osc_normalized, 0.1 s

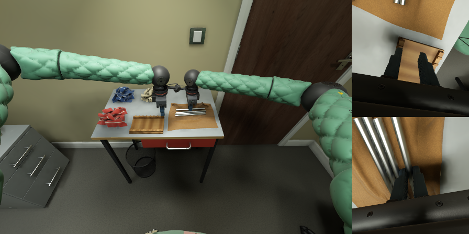R 791 -87 815, 0 0 -100, 100 8 0, 11. L 699 70 882, 0 0 -100, -100 -7 0, 30. Base. Head 0 46. Camera 146 0 1418, 69 0 -73, 0 -100 0

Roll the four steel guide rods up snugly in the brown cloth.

[-0.009, -0.001, 0.001, 0.000, 0.000, 0.000, 1.00, 0.000, 0.000, 0.000, 0.000, 0.000, 0.000, 0.45, 0.000, 0.000, 0.000, 0.000, 0.000]
